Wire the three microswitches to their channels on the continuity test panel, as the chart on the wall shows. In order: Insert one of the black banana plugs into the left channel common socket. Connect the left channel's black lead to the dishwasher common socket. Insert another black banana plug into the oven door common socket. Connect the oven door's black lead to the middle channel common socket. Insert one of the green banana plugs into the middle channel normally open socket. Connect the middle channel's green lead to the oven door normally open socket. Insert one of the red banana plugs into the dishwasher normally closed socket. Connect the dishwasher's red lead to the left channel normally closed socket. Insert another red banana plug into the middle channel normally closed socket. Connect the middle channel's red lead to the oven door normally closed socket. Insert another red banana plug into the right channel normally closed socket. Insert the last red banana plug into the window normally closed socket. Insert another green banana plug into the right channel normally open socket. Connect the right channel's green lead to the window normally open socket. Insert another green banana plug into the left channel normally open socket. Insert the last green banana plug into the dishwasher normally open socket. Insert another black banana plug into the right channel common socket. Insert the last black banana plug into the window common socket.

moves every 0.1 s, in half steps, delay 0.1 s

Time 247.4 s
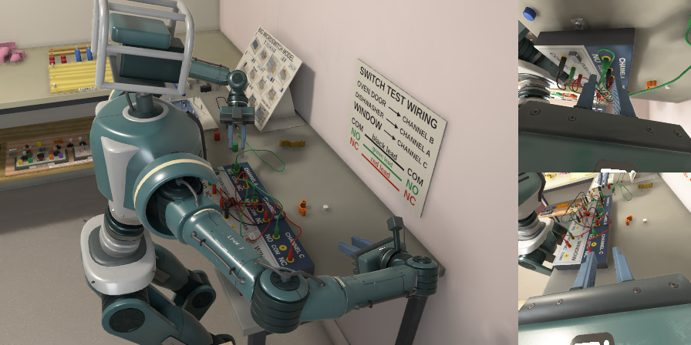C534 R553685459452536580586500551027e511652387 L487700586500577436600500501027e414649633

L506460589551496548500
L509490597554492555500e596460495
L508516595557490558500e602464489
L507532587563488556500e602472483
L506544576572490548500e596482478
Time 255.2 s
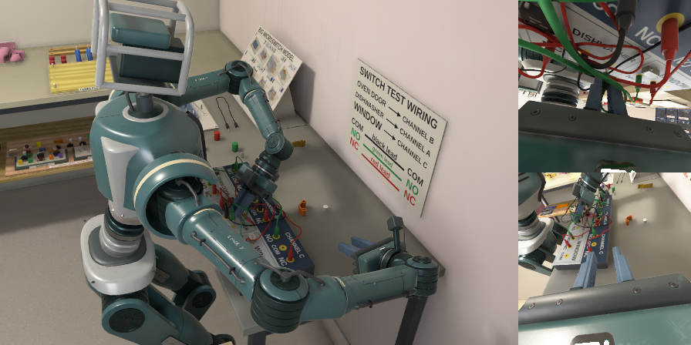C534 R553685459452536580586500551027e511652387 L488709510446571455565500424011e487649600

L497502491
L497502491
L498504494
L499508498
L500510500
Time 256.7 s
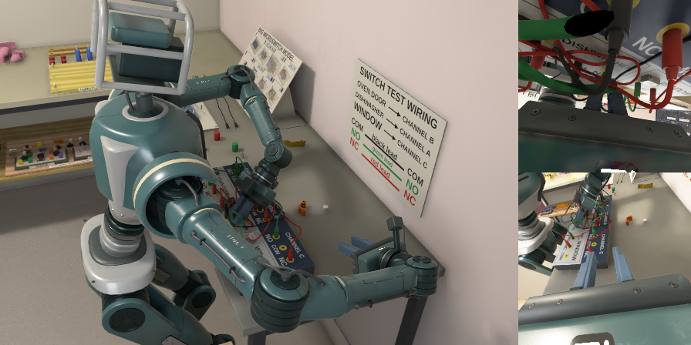C534 R553685459452536580586500551027e511651387 L487714508446571454565500424011e489652598

L500520500
L500518500
hold
L500512500
L500506500
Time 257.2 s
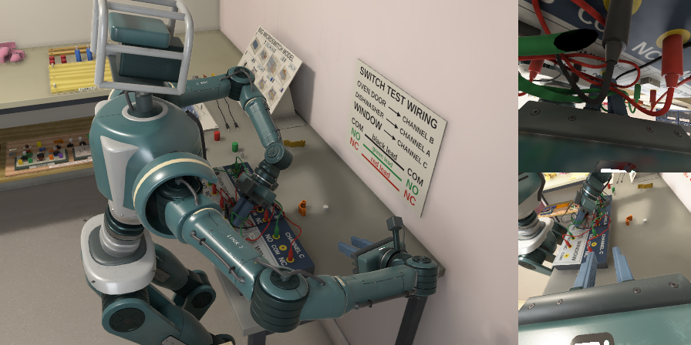C534 R553685459452536580586500551027e511651387 L487714508445570454565500424011e489653598

L500502500
L500498500
hold
hold
L502498499500500500516
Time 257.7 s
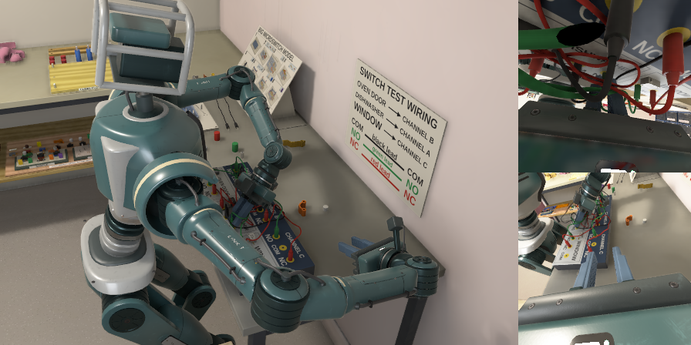C534 R553685459452536580586500551027e511651387 L487714508446571455565500424011e489652598

hold
hold
L500500500
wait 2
L506490506e499488504
L522470520e493480511
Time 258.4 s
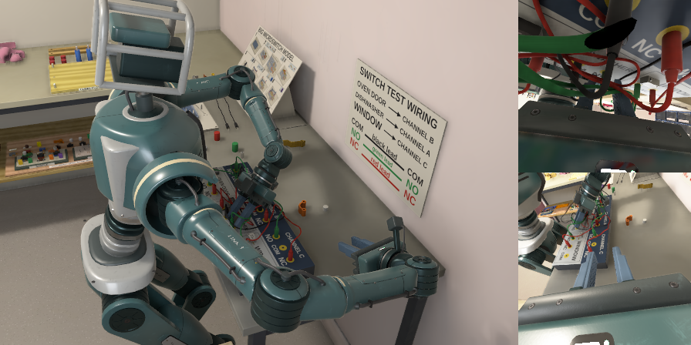C534 R553685459452536580586500551027e511651387 L488714507446571455565500424027e489652598

L537440531e487464517
L548412540e485456518
L541398545503496501500e477450525
L527392552506490504500e467442533
L506416570512478510500e451450547
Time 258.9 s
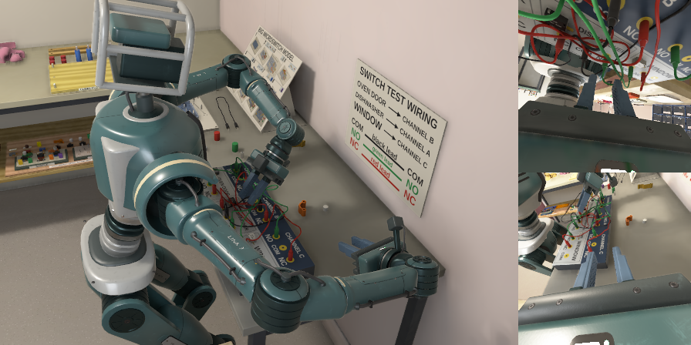C534 R553685459452536580586500551027e511651387 L496697516447571454566501425027e485642602

L494448596519464517500e428460566
L483478612524452521500e412472574
L480494616528444524500e404480570
L478500612529440528500e401486563
L480504609530436530500e402492552
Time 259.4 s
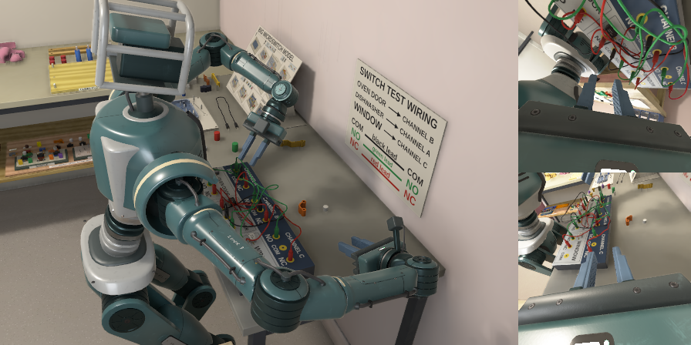C534 R553685459452536580586500551027e511652387 L495684540453572449586522453027e466633618

L480506605530434532500e405496542
L479506603529434534500e408500535
L481506600527432535500e412502527
L482508598525430536500e415518524
L483510595526428537500e418526521
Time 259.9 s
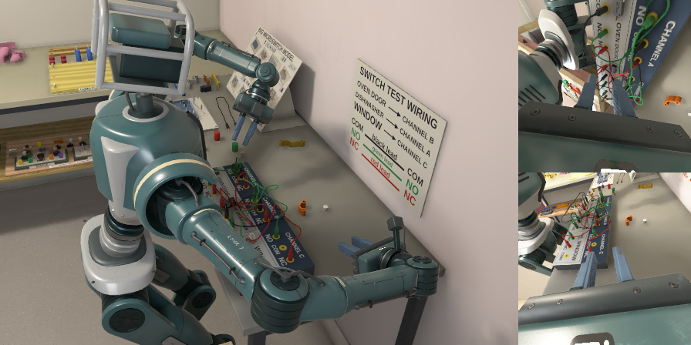C534 R553685459452536580586500551027e511652387 L489685570466574442581554522027e437633630

L483510595525428540500
L484510593522428539500
L484510591520426539500e441532506
L485512590519426540500
L485514590517426541500
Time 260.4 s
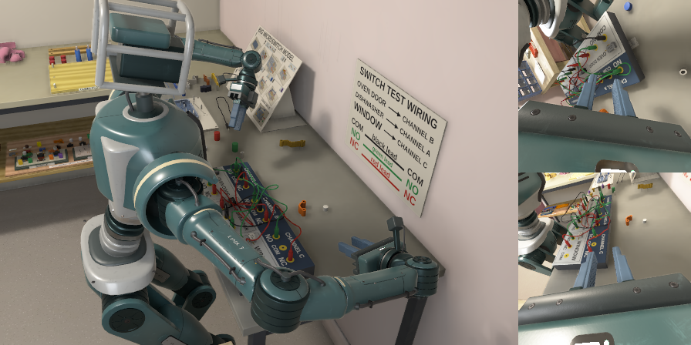C534 R553685459452536580586500551027e511652387 L485687591478576439534564569027e422639633

L485514590515424541500
L485514590513424542500
L488516591512426540500
L488518591510426541500
L489522593508426540500
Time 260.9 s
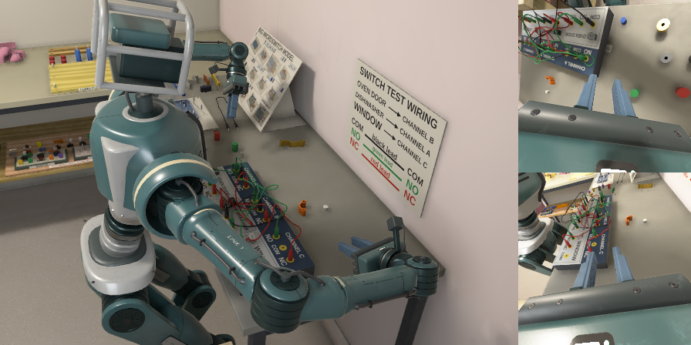C534 R553685459452536580586500551027e511652387 L481691615492578438460554574027e412644632

L489524593505428538500
L490528597505428538500
L490530597503430537500
L491536599502434535500
L489542601499436534500
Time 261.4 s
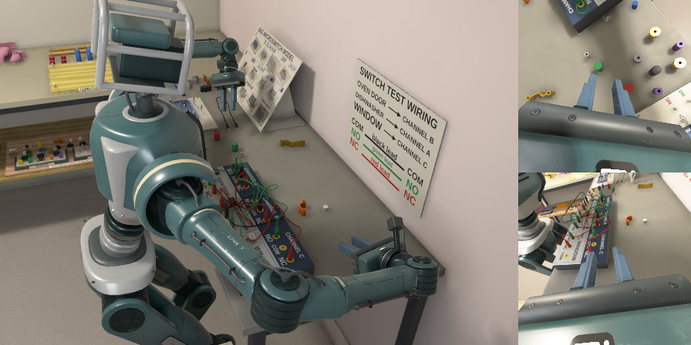C534 R553685459452536580586500551027e511652387 L478697640504580440409527531027e412646633

L491550599500442530500
L494556589500450523500
L495558580499458520500
Re500502500 L497554563500472513500e585552495
L500548542500488506500
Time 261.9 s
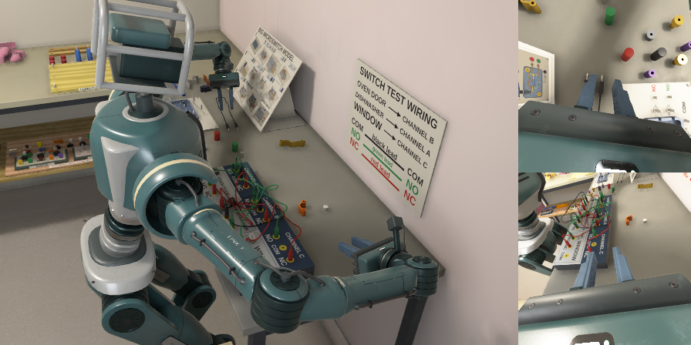C534 R553685459452536580586500551027e511652387 L474711666513582444402501479027e433652633

L500530517501496502500
hold
L500500500
hold
L502504499
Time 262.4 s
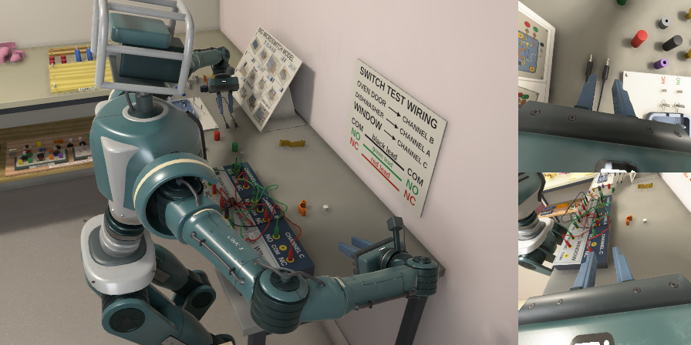C534 R553685459452536580586500551027e511652387 L474716669514582444403500476027e438656632

L501514491
L501524480
L501530474
L503534473
L503532480
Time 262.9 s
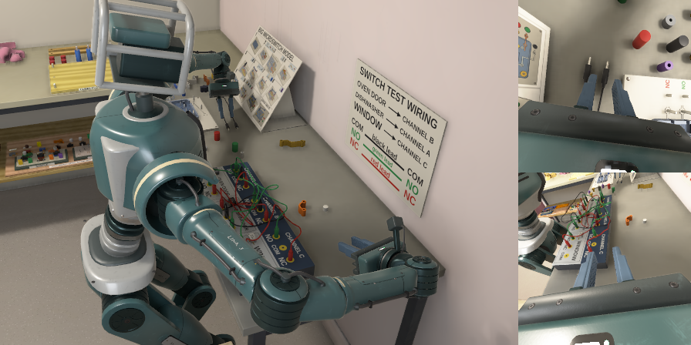C534 R553685459452536580586500551027e511652387 L475721665513582444403500476027e431655633

L500528489
L501520496
L500514500
hold
hold
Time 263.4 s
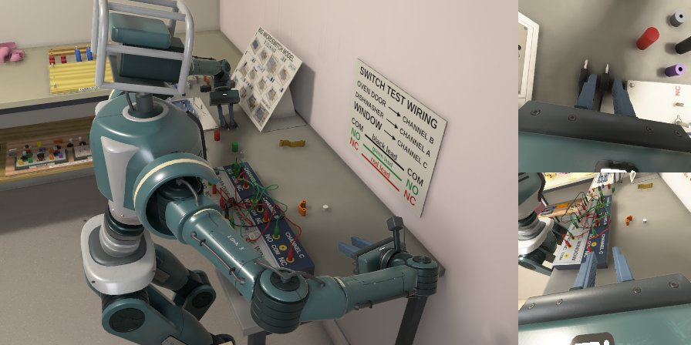C534 R553685459452536580586500551027e511652387 L475726663513582444403500476027e431657633

hold
L500506500500500500473
L501504502
hold
hold
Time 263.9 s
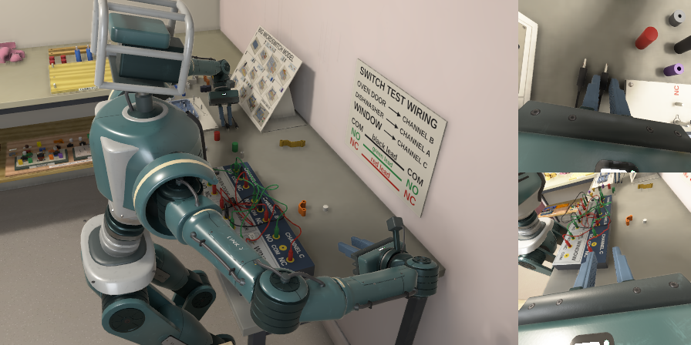C534 R553685459452536580586500551027e511652387 L474726663513582444403499476012e431657633

hold
hold
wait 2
L504472499
L504434501
L505390502501502496500
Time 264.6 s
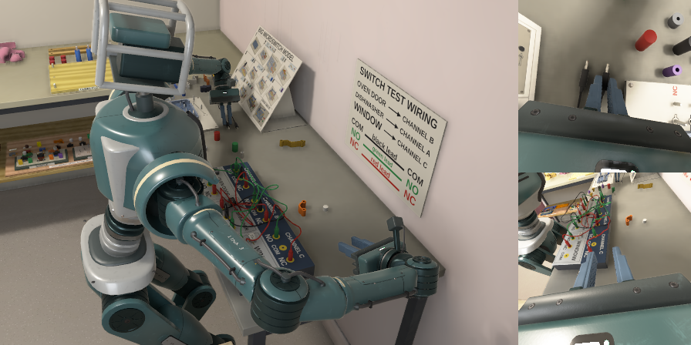C534 R553685459452536580586500551027e511652387 L475723663513582444403500476011e431656633

L507364502499502492500
L511352500499498490500
L513352500496492489500e477458495
L515354501495484487500e482460496
L515352501494478483500e479464495
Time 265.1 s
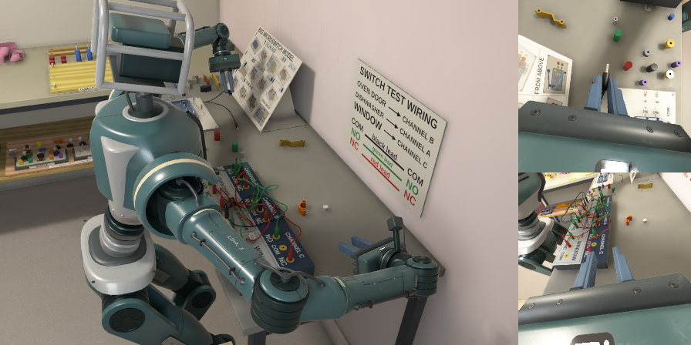C534 R553685459452536580586500551027e511652387 L478688664522580444404507473011e422646633

L515354499495474480500
L516354498495472480500
L518354498496468478500
L520356497498466477500
L520356497502466476500
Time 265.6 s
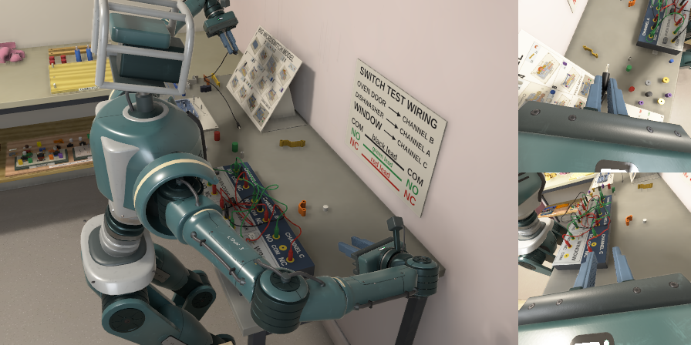C534 R553685459452536580586500551027e511652387 L482650663549572451417522449011e417638632

L521356494506468475500
L523358492510470473500e485468488
L522358490511470473500
L523358487514474474500
L527360482518478474500
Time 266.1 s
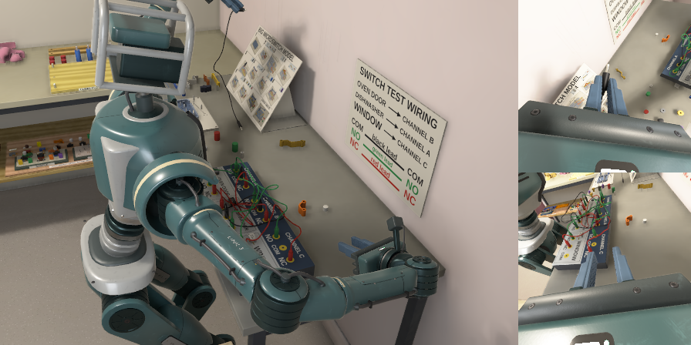C534 R553685459452536580586500551027e511652387 L488613662575560473441543432011e414630630

L531362474521484476500
L535362466524490477500e525434474
L541368455524498479500e533426467
L548374445527506482500e541426460
L555388429527512482500e543434461
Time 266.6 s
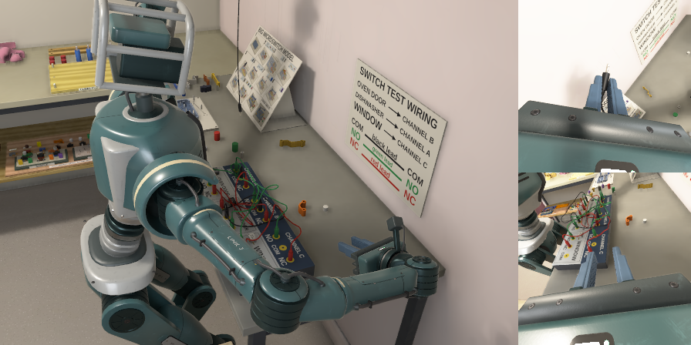C534 R553685459452536580586500551027e511652387 L498574652589546492459569440011e423610622

L562402416529518481500
L566422404529524479500
L571440396528528477500
L573458389528530477500
L571470383527532475500e525502498
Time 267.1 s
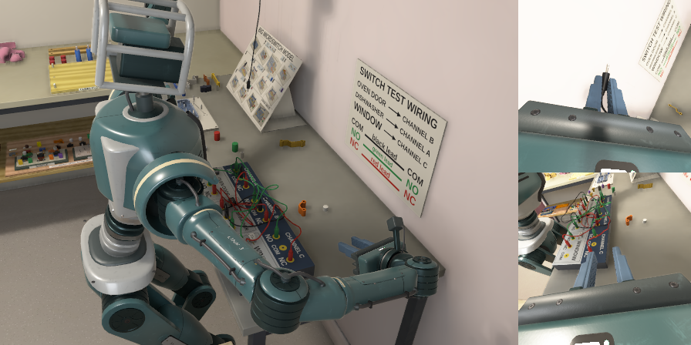C534 R553685459452536580586500551027e511652387 L513556630593533484463586466011e431602616

L567478378527534474500e523508500
L562486376527536474500e530512502
L559494375524538472500e537514504
L556500372524540472500e540514500
L549504370523538470500
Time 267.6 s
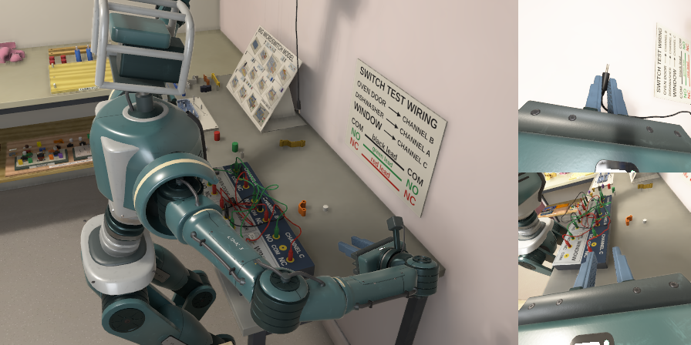C534 R553685459452536580586500551027e511652387 L532551595589517458482598501011e441605616

L544506368521538469500
L540508367521538469500
L533510367519538470500e559512481
L526512365519536470500e558510477
L521514363519536470500e562512472
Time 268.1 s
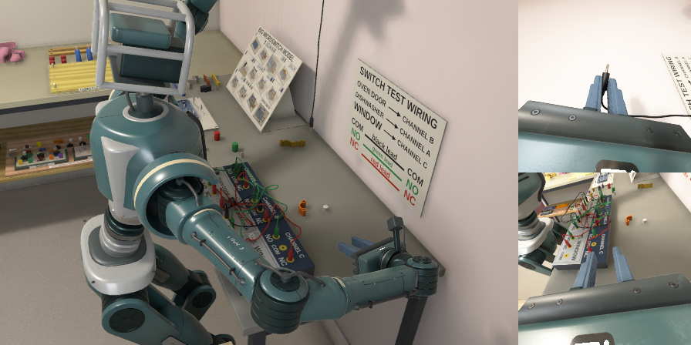C534 R553685459452536580586500551027e511652387 L541553563576506435509598519011e453608614

L516518360519534470500e566512466
L514522361517532471500e566514459
L509528363518532472500e566514453
L507536364520532472500e568516446
L506546368520534474500e570520439
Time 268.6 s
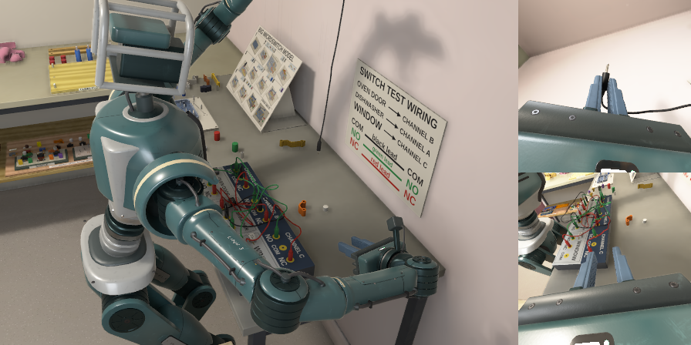C534 R553685459452536580586500551027e511652387 L545559527554502416541587528011e470611604

L503558372520536474500e568526435
L503574384521538476500
L505590396522538473500
L510604416522540473500
L512618432522544473500
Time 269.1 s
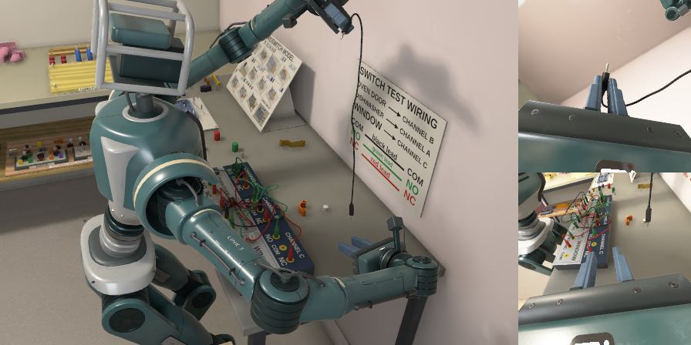C534 R553685459452536580586500551027e511652387 L546577497525510404568569525011e487619588

L513628453520546474500e542556440
L514632467520544472500e533548444
L513636483520544472500e528544441
L510638492520546472500e522538437
L508640499517546471500e518532436
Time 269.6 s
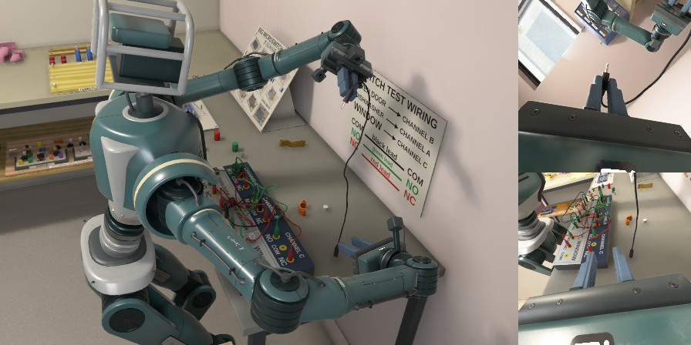C534 R553685459452536580586500551027e511652387 L550611487490526404588547503011e497633572

L503638503515546469500e511526437
L498622507511540473500
L493602509511532477500
L493576509507524485500
L496552506505516490500
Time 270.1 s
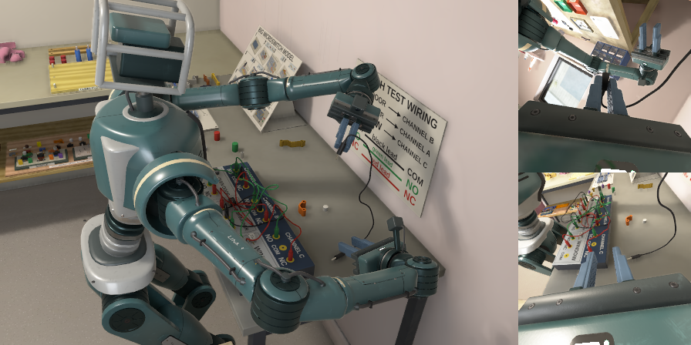C534 R553685459452536580586500551027e511652387 L549643488465542416593527475011e500641558

L498526501504508492500
L500510500
L501500502500500500500
hold
hold
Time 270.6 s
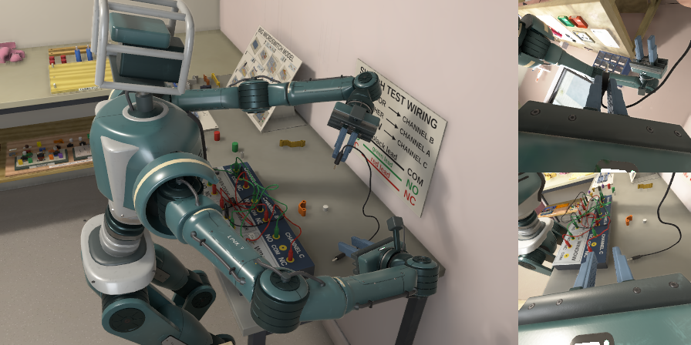C534 R553685459452536580586500551027e511652387 L549648489462544419592525470011e501642555

hold
hold
hold
hold
hold
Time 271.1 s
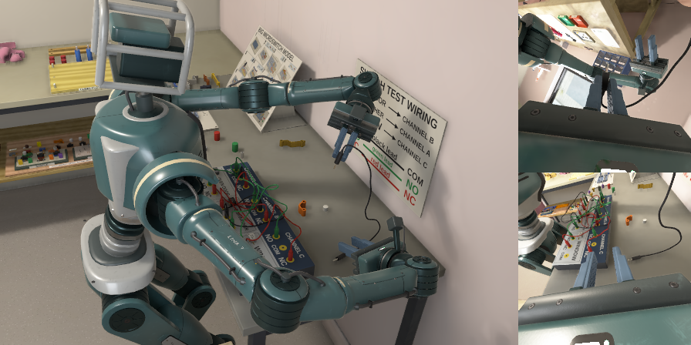C534 R553685459452536580586500551027e511652387 L549648489462544419592525470011e501642555

hold
hold
hold
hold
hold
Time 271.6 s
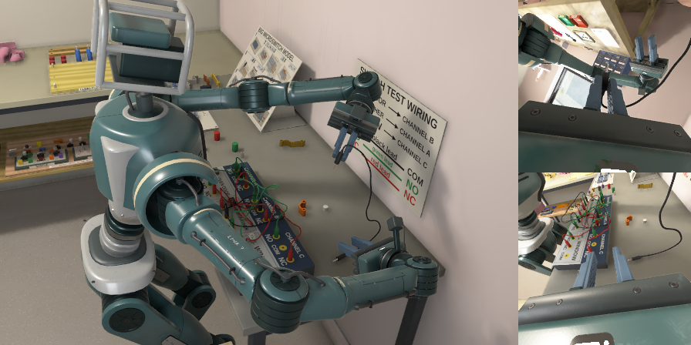C534 R553685459452536580586500551027e511652387 L549648489462544419592525470011e501642555

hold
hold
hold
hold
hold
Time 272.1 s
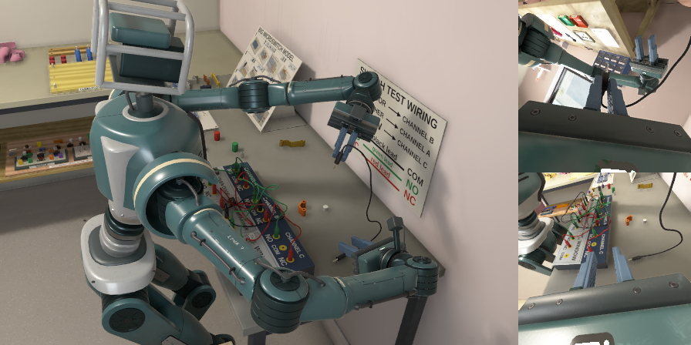C534 R553685459452536580586500551027e511652387 L549648489462544419592525470011e501642555

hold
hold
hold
L492522501501506496500
L486546503503514490500
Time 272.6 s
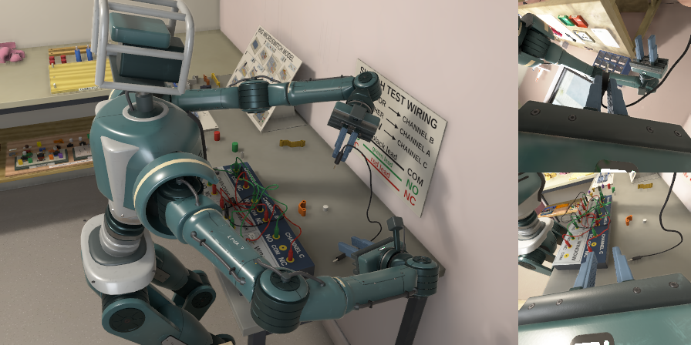C534 R553685459452536580586500551027e511652387 L549648489462544419592524470011e501642555

L480566505504520488500
L472576506504524486500
L453594504502528482500e496558544
L434610505503530478500
L420618501501528478500
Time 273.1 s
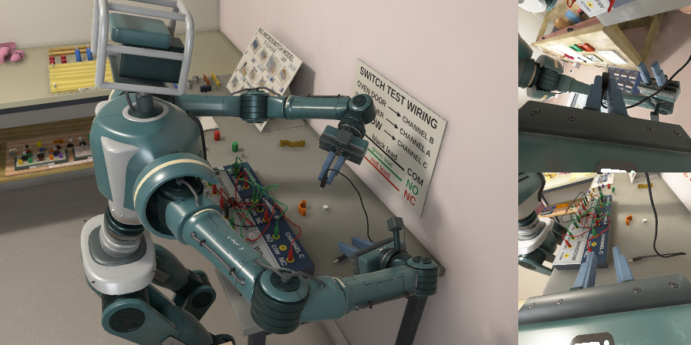C534 R553685459452536580586500551027e511652387 L541668490453552429587513452011e501652559

L416618496500526481500
L426624495497520486500e476580540
L441626496496514489500e475572530
L463606498498508494500
L480578499
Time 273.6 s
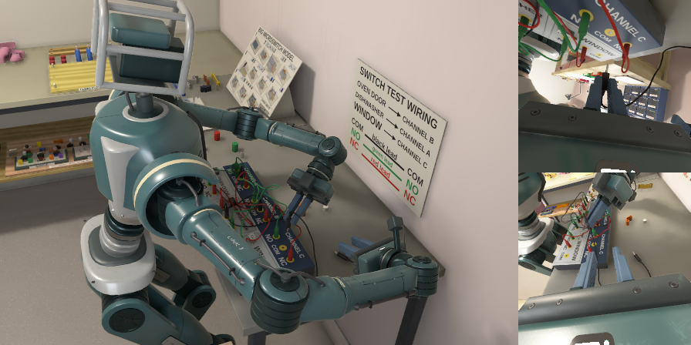C534 R553685459452536580586500551027e511652387 L522700489448558437578501437011e496673572

L493540498
hold
hold
hold
hold
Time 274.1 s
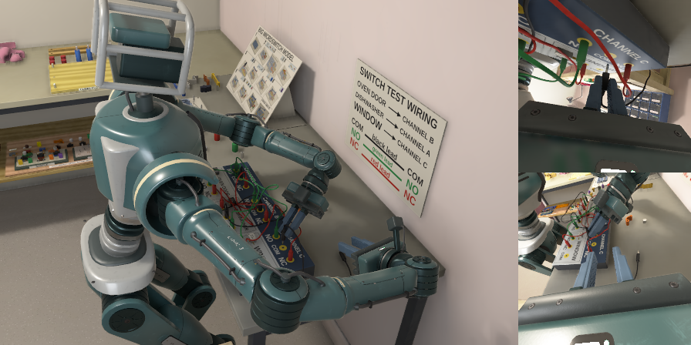C534 R553685459452536580586500551027e511652387 L521707489448558438577501436011e494679573

L502506499
L504512499
L502516499
L500514500
L500512500
L502510499
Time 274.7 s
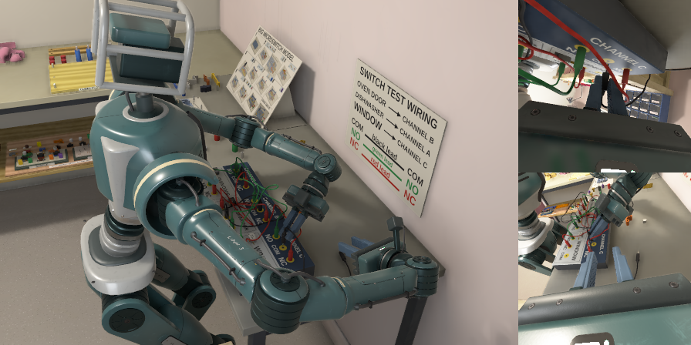C534 R553685459452536580586500551027e511652387 L521710488448558438577501436011e493680572

L500510500
L500510500
hold
hold
hold
